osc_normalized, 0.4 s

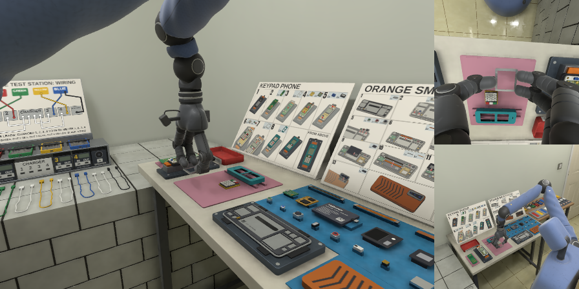R 613 -104 59, 1 3 -100, 17 98 3, 34, tips 0 -30 160, 15 26 161, -15 26 161. Base. Camera 209 -686 303, 62 74 -25, 76 -65 -3

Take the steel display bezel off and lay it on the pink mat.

[-0.149, -0.209, -0.209, 0.000, 0.000, 0.000, 0.75, 0.000, 0.000, 0.000, 0.000, 0.000, 0.000, 0.000, 0.000, 0.000, 0.000, 0.000, 0.000]
